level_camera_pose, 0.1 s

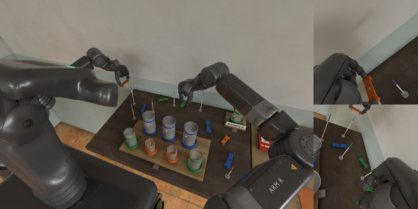R 101 479 539, -4 100 4, -54 -5 84, 6, tips 15 32 124, 15 61 126, 7 44 74, -10 40 66, -22 39 59. L -218 504 756, 8 100 -4, -49 1 -87, 32, tips 15 -14 124, 15 -77 125, 7 -45 65, -10 -41 58, -22 -41 52. Base. Camera 652, -4 68 74, 100 6 0
R525620385496600504446495584006t500500500i500500500m500500500r500500500l500500500 L446626439508600496451501413032t500500500i500500500m500500500r500500500l500500500 B500500500

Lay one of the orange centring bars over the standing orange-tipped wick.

R535619393497600505454495588006r500500499 L449618432507600495438500421016t500492499i501507499m500500499r499499499
